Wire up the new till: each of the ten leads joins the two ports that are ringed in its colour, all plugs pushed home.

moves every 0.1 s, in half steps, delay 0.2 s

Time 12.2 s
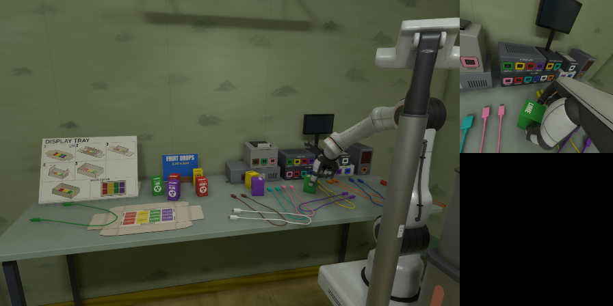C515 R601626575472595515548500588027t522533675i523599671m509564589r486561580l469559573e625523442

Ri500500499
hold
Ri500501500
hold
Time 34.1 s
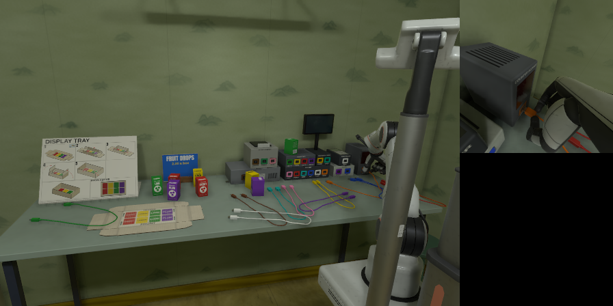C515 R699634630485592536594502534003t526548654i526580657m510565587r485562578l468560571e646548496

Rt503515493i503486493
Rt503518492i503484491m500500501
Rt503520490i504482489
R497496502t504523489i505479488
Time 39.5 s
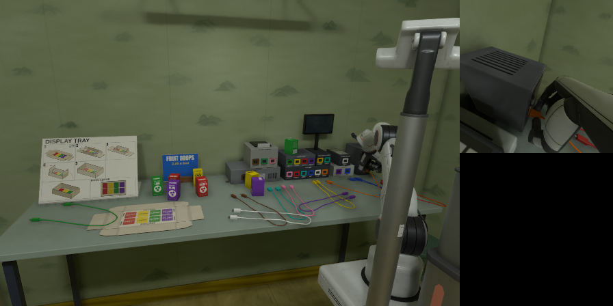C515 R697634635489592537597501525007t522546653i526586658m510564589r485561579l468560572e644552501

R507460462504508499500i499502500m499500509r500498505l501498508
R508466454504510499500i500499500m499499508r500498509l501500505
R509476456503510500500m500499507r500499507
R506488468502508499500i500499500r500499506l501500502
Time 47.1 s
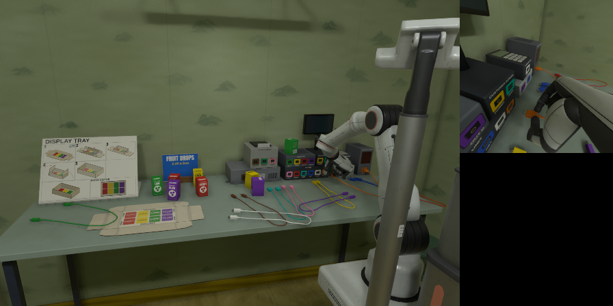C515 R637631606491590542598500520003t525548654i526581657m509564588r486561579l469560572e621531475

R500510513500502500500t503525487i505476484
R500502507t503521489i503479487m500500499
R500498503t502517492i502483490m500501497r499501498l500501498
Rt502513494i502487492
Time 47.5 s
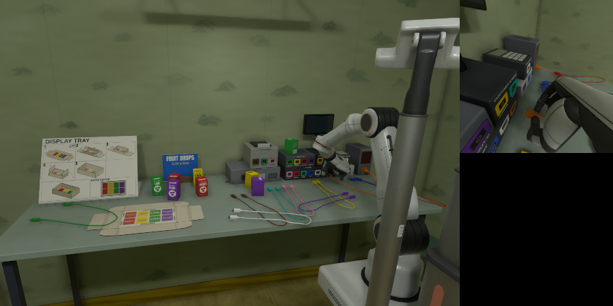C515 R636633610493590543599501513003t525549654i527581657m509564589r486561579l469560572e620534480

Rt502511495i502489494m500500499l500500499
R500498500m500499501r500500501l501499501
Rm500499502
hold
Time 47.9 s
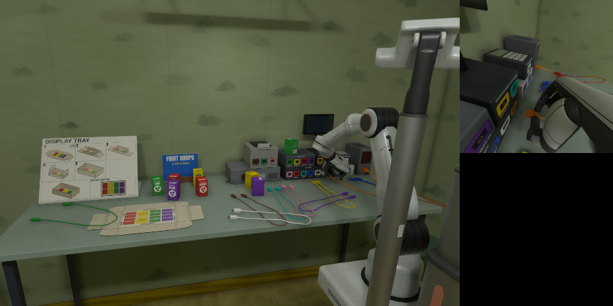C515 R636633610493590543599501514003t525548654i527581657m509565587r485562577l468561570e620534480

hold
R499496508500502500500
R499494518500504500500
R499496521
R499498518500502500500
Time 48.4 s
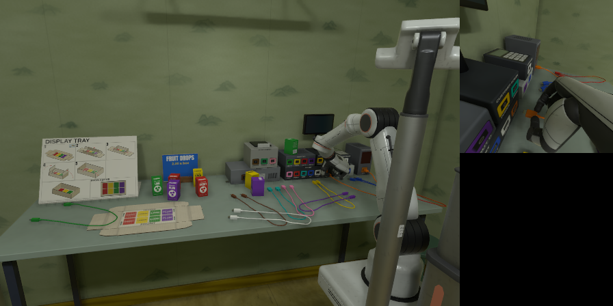C515 R636633611494590543599501513003t526548654i527581657m509564588r485562579l468560571e620534481

R498498514l501500501
R497498512
R497498510
R499498508
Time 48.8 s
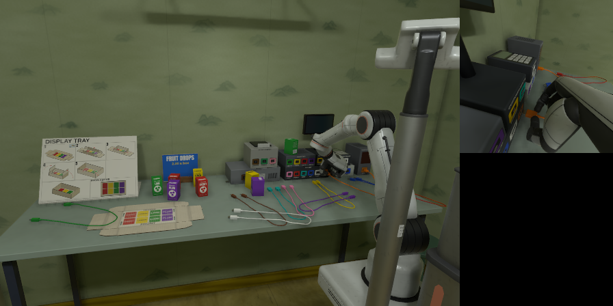C515 R636633616494590542599501511003t526548654i527581657m509564588r485562579l468560571e619537485

R499498506
Rt502513494i501487493
Rt503515493i502485491
R500498503t503518492i503483490
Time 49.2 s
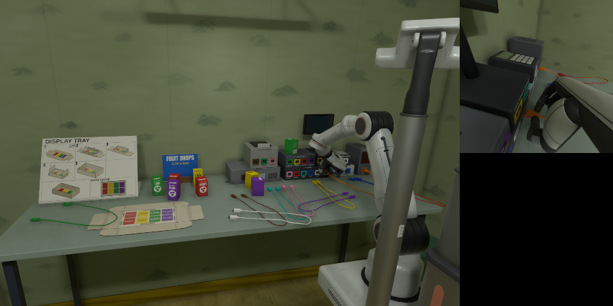C515 R635633618494590542599501511003t525548654i527581657m509564588r485562579l469560572e619538487

Rt504520490i504480488
Rt505523489i505478487
Rt505525487i505476485
hold
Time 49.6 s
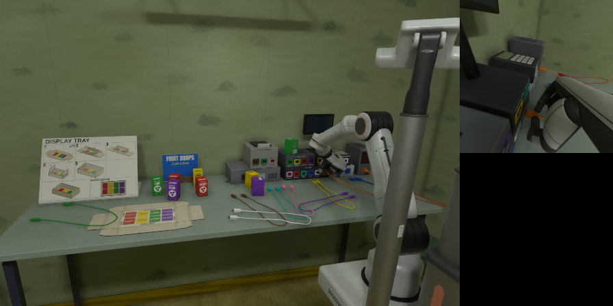C515 R635633618494590542599501511003t525548654i526581657m509564588r485562579l469560572e619538487

hold
hold
hold
hold
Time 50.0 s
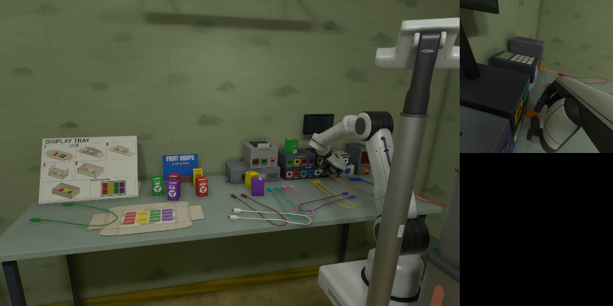C515 R635633618494590543599501511003t525548654i526581657m509564588r485562579l469560572e619538487

R498500504
R496500508
R497500510500502500500
R497500510
R496498511
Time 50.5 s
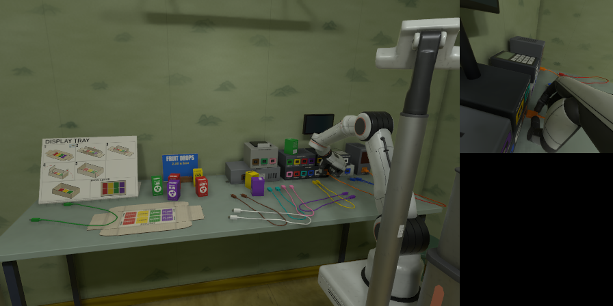C515 R635633618495590543599501511003t525549654i526581657m509564588r485562579l469560572e619538487

R495498514
R495498516
R495500514t504524488i505475484
R496500508
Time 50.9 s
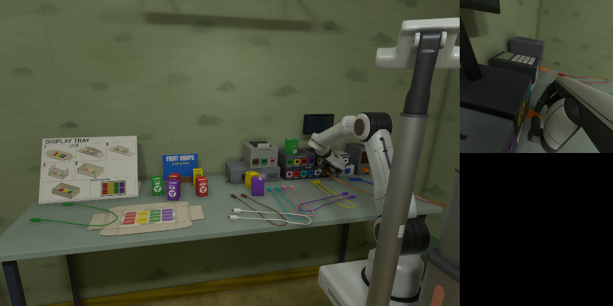C515 R635633619495590543599501510003t524549654i526581657m509564588r485562579l469560572e619539488

hold
hold
hold
hold
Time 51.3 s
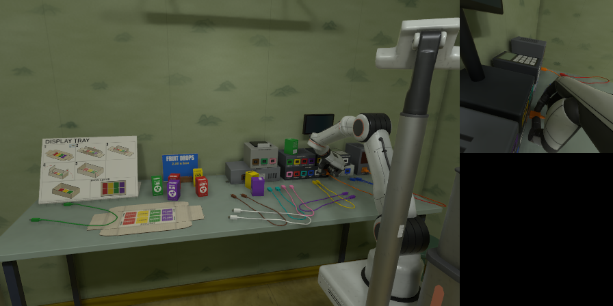C515 R635633621495590543599501510003t522549653i526581657m509564588r485562579l469560572e619540489

R498498504500506503500
R496496505499510506500
R496496505500504500500
R496498505501496492500
R496500505501492492500
R496502505
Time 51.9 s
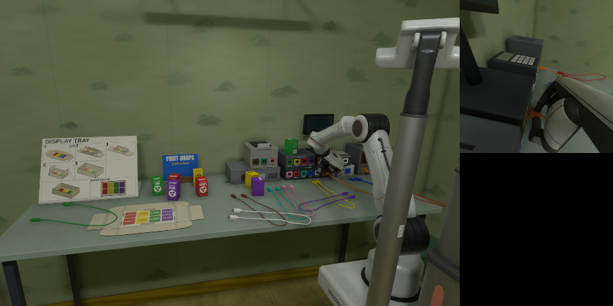C515 R635633621495590543600503505003t521549653i526581658m509564588r485562579l469560572e618541490

R496502505499502506500
R496502508497508510500
R496500508498504504500
R496498508500496497500
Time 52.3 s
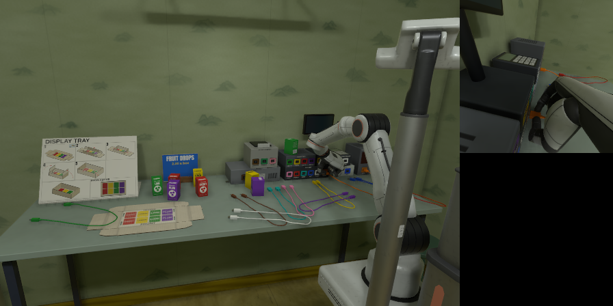C515 R635633621496590543600501508003t522549653i526581658m509564588r485562579l469560572e618540490

hold
R496498508500496497500
hold
hold
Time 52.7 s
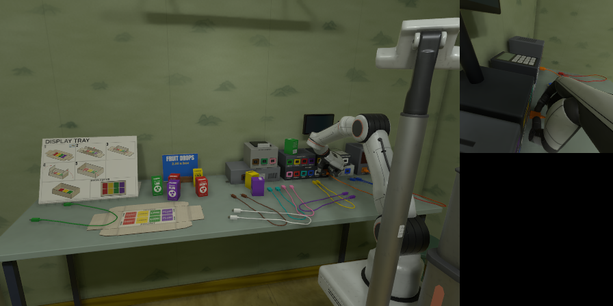C515 R635633621496590543600502507003t521549653i525581658m509564588r485562579l469560572e618541490

R496498508498504504500
R496498508499508506500
R494498509500504497500
R495498506500498490500
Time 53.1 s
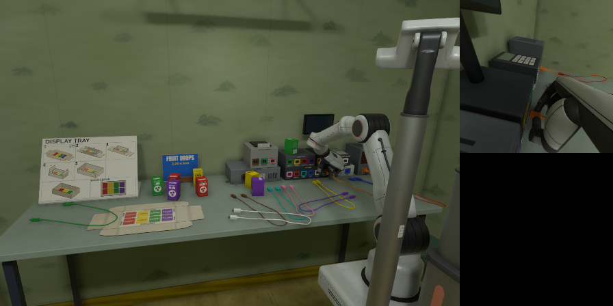C515 R635633621495590543600502506003t521549653i526581658m509564588r485562579l469560572e618541490

R495502506501494492500
R496504505
R496502505499502506500
R496502505498508511500
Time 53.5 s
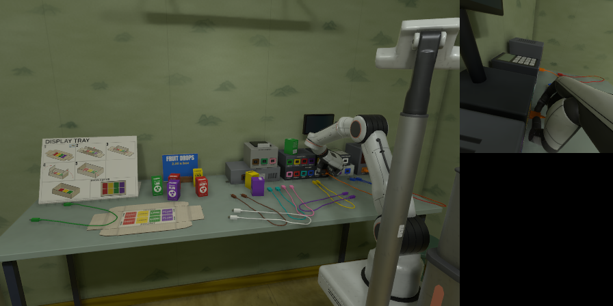C515 R634633622499590543600499505003t522549653i526581658m509564588r485562579l469560572e617541491

R496500505499504506500
R496500505499496498500
R495500506499494496500
hold
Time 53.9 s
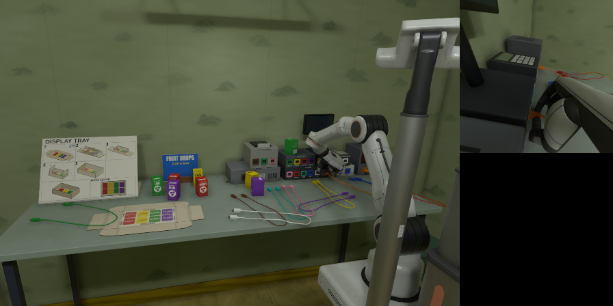C515 R634633622496590543600503503003t521549653i526581658m509564588r485562579l469560572e618542492

hold
R497500502
R498498497
R498498494
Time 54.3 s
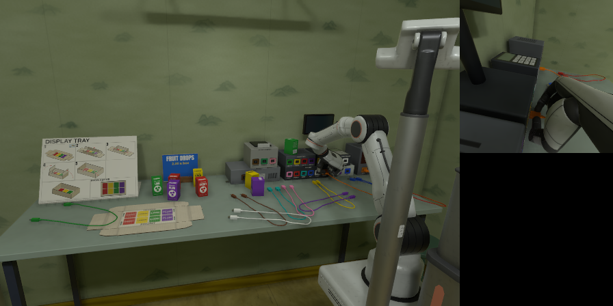C515 R634633622497590543600501505003t521549653i526582658m509564588r485562579l469560572e618542492

hold
R499498498
R496498505
R496500511
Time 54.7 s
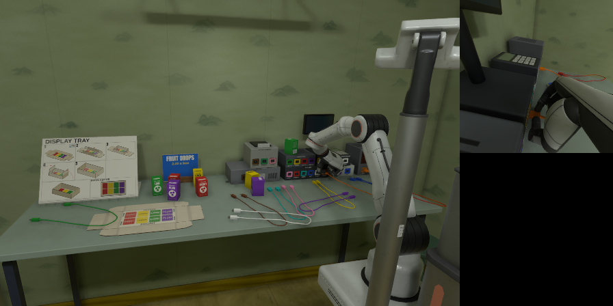C515 R634633621497590543600501505003t522549654i526581658m509564588r485562579l469560572e618541491

R494500515
R494498515
hold
hold
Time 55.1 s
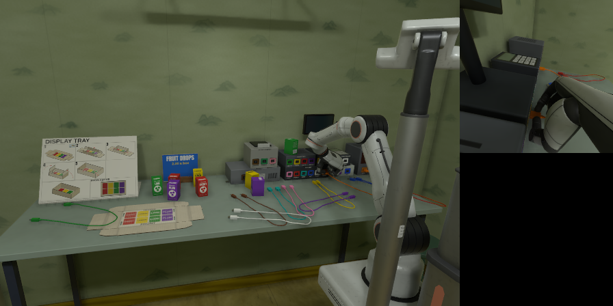C515 R634633622497590543600501505002t521549653i525582658m509564588r485562579l469560572e618542492

R494500512t505518492i504480488
R492500513499496498500t502506498i502493497
Rt500499500i499500500l500500501
Rt501498501i499501500l500500501
R496498505t501497501i499501500l501500500
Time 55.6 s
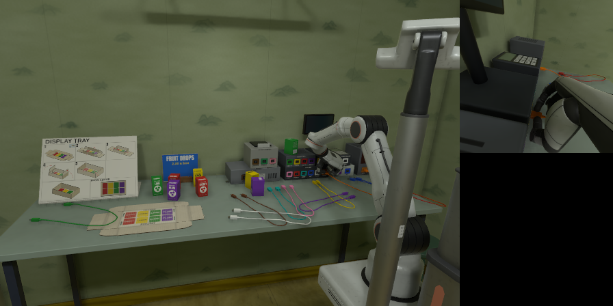C515 R634633623497590543600501506002t519550652i527582658m509564588r485562579l469560572e617542492

R497494500t501497500i500501499l501500500
R498482497t501494500i499506499m500499503r500499502l501499501
R500472493t503495501i499506498m500499508r500500505l501496504
R506462478500496500500t504496501m500499508r500498506l500498504
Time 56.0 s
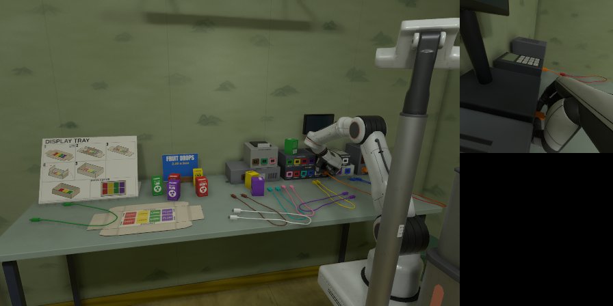C515 R633632624497591542600501506007t520547653i525586658m509564588r485562579l469560572e617543493

R509462463500492500500t503498501i500501499m500500509r500497510l501498507
R512468456499488498500t501501501i500499500m500500508
R510476457499488498500m500499507r500500504
R509486468499492498500t500502500m500499505r500500503l501500502
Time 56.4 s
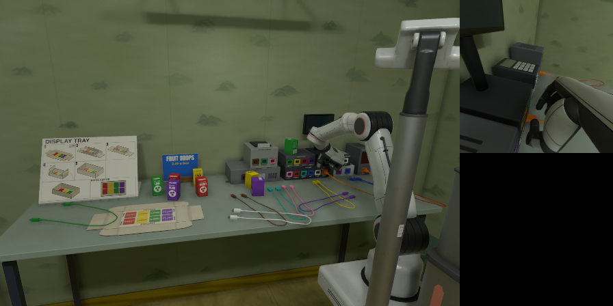C515 R634626620496590542600501509014t524542654i525591656m509563597r486559586l469557577e618538487

R505494481499494498500l500500502
R501498492l500500502
Rr500499501l500500502
Rr500499501
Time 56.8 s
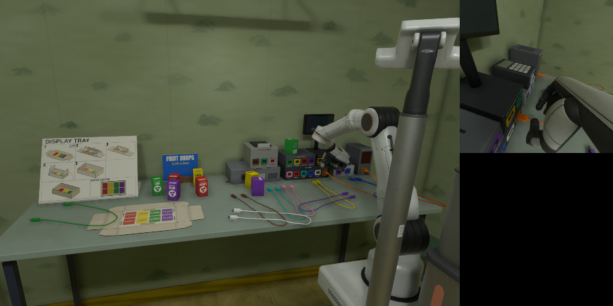C515 R636623613494591541599499517011t524544655i525590657m509562605r486558593l469556582e620533479

hold
R501498494t500502500i500497500l501499501
R494502479t500504500i500495500
R485506461501502502500t500504500i501495500
R477506440t500499500i500499500
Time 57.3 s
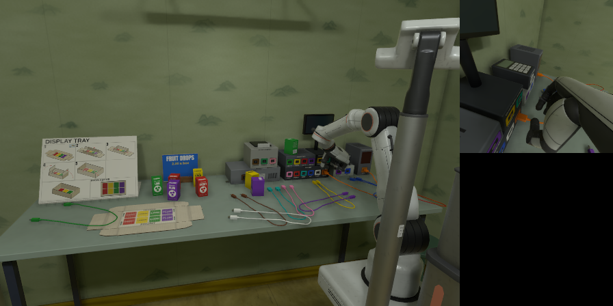C515 R636623613494591541599499517010t524544654i525590657m509562605r486557594l469556584e620533479

R470508425t501504498i501494497m500500499r500500498l500500499
R470508417498502501500t500500501i500499500m500500501r500499500l501500500
R469510416t500502499i500496499m499500500r500500499
R469512416t501508497i502492497m500500496r500501497l500501497
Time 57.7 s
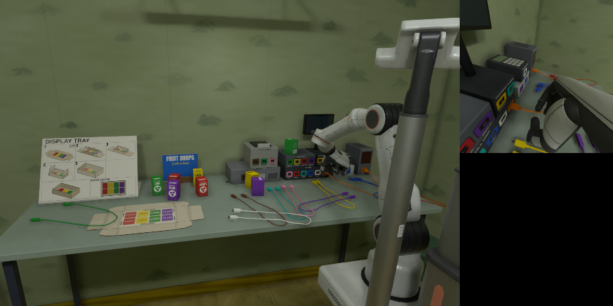C515 R631624601494590542599500516006t524547654i525585656m509562605r486557594l470555584e620529469

R467516417t500501500i500501500m500500501r500500501l500500501
R471518422l500500501
R473518428498502501500
R477516440i499502501
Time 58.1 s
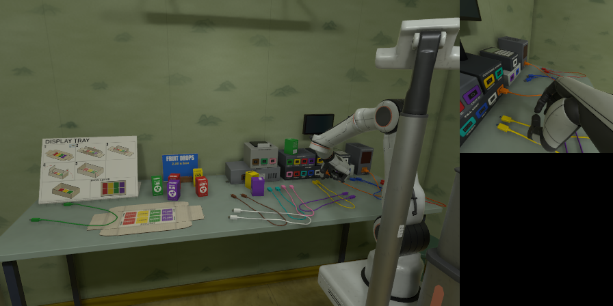C515 R624627583494590542599500515000t525553652i527579654m509561602r486557592l470556582e620525457

R482514451
R488510461
R491506472
R493504485
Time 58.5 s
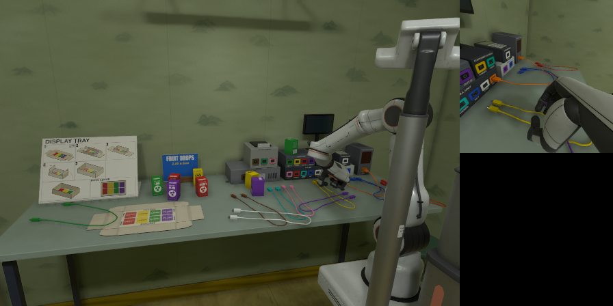C515 R619630571494590543599500514002t525549654i525584656m509561606r486557594l470555584e621523448

hold
hold
hold
R501508514498502501500
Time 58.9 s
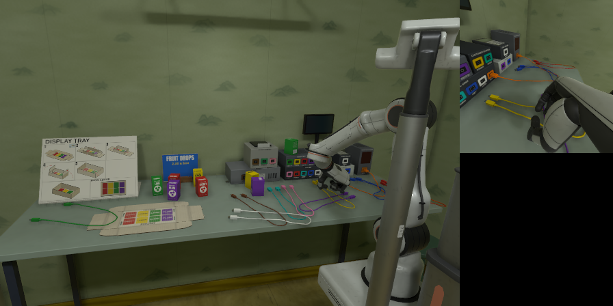C515 R617632566494591542599500514002t525549654i525585656m509561606r486557594l470555584e622523446

R501520527
R502530529499500498500
R501532522
R500530510
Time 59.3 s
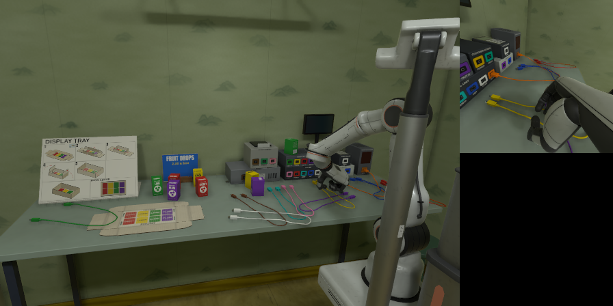C515 R618634569494591541599501513002t525549654i525585656m509561606r486557594l470555584e620524450

R500526503
R500514497
hold
Rt499499501
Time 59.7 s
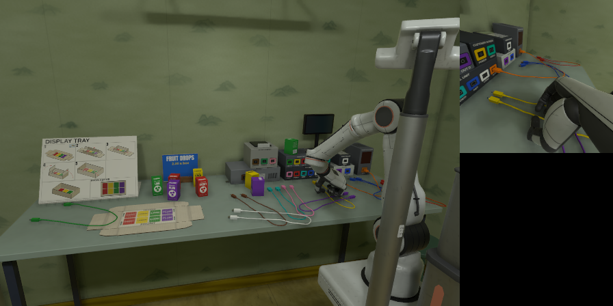C515 R617641572494591541599500514002t525549654i525585656m509561606r486557594l470555584e618525457

hold
Rt499502501i500498501
Rt499504501i500496501
Ri500495500
Rt500504500i501495500
Rt500503500i501495500
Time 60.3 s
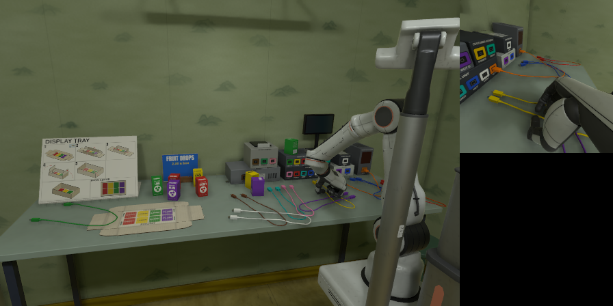C515 R617641572494591541599500514000t525551654i525583657m509561606r486557594l470555584e618525457

Rt499503500i500495500
Rt499503500i500495500
Rt499503500i500495499
Rt499504500i501495499
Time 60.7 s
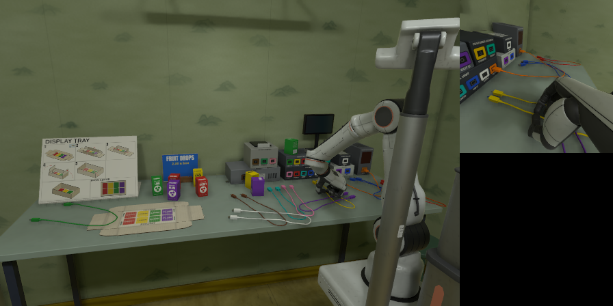C515 R617641572494591541599500514000t525555654i526577657m509561606r486557594l470555584e618525457

Ri501495499
Rt500501499i501497499m500501499r500500499
Rt500506497i501493496m500500496r500501497l500501497
Rt501510495i502489494m500499495r500500496l501500496
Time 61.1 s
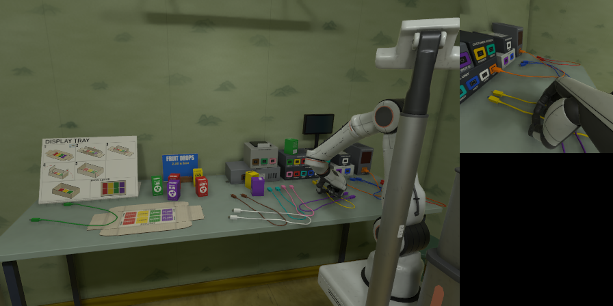C515 R617640572494591541599500514000t525556655i527575658m509561606r486557594l470555584e618525456

Rt501511494i502488493m500500495r500500496l501501496
Rm500500495r500500496l501501496
Rm500500495r500500496
Ri502489494m500500496r500501496l501501497
Rm500500496r500501496l500501497
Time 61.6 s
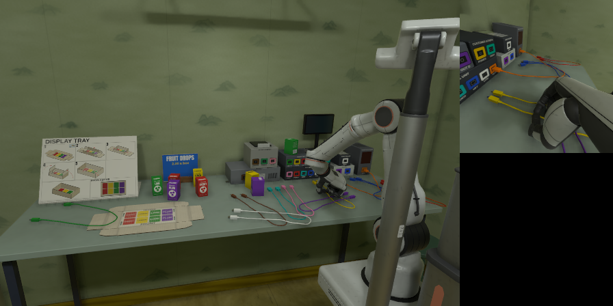C515 R617641572494591541599500514000t525556654i526574657m509562599r486557589l470557580e618525457

Rm500500496r500501496l500501497
Rm500500496r500501496l500501497
Rm500501496r499501496l500501497
Rr499501497
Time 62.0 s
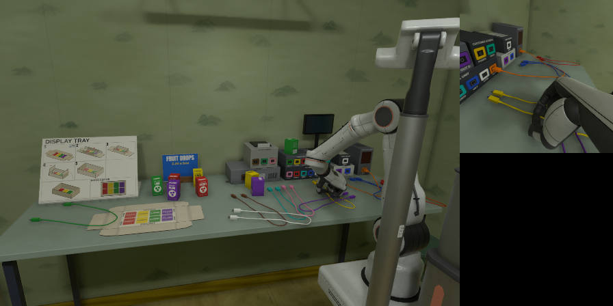C515 R617641572494591541599500514000t525556654i526574657m509562595r486558585l470558576e618525457

Rm500502498r499502498
R502498499
R501480502r500502499
R499456506500498500500r500502499
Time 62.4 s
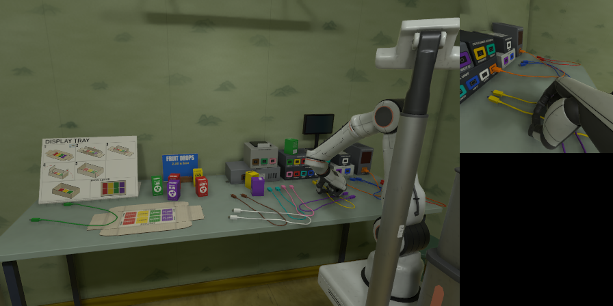C515 R617641572494591541599500514000t525556654i526574657m509563590r486559580l469559573e618525457

R497430510500494500500t500510495i502490494
R497418512500492500500t500507497i502493496m500500499l500500499
R498414517503494500500t500505498i501495497
R497416522506494501500i501494497
